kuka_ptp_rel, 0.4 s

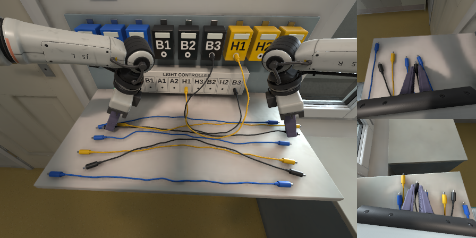R joints 108 36 -117 92 -89 100 -27, 476 -325 31, -10 -49 -87, -98 20 0, 12. L joints 107 26 -114 93 -86 101 -20, 466 243 31, -6 50 -87, 99 13 1, 12. Torso joints 317. Base. Camera 151 5 406, 68 4 -73, 6 -100 0

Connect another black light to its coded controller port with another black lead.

R: PTP_REL {A1 9.13, A2 4.59, A3 3.23, A4 21.06, A5 2.80, A6 2.01, A7 2.44}
R: GRIP(0.0)
L: PTP_REL {A1 7.78, A2 6.49, A3 3.77, A4 20.89, A5 1.61, A6 -0.66, A7 2.50}
L: GRIP(0.4)
SET_torso({t1 -1.3})
